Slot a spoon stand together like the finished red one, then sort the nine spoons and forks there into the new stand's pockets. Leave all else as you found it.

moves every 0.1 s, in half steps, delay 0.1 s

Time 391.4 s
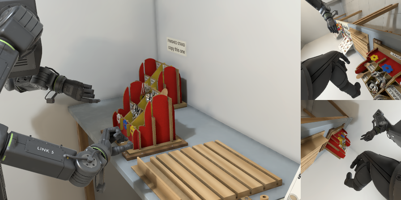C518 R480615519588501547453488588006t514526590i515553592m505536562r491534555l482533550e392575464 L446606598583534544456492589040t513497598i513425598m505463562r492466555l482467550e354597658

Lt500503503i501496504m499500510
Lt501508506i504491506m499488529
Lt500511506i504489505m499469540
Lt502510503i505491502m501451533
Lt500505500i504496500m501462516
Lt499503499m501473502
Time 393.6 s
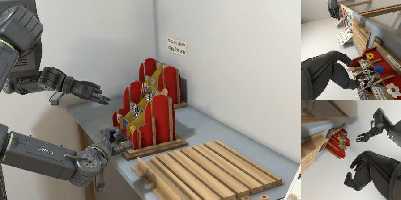C518 R480615519588501547453488588006t514526590i515553592m505536562r491534555l482533550e392575464 L451611604570551550439508579049t512489604i519429605m505426605r492466555l482467550e354599654

L513514521481482506500t500496500i500505500m500505500
L513512519479482507500i500505500m500505500
L515512518481482506500t500497500i500505500m500505500
L515512518481484506500t500497500i500505500m500505500
L515512520481484506500i500505500m500505500
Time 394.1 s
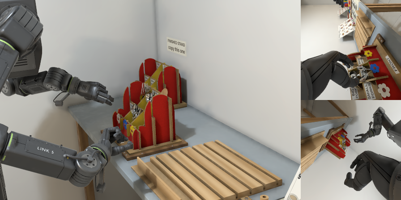C518 R480615519588501547453488588006t514526590i515553592m505536562r491534555l482533550e392575464 L454614608561561550428516568036t512484604i519437605m505434605r492466555l482467550e354600651

L515512520479482507500t500497500i500505500m500505500
L515512520479482507500t500497500i500505500m500505500
L515512520481482506500i500505500m500505500
L515512520480484504500t500497500i500505500m500505500
L515512520480484504500t500497500i500505500m500505500
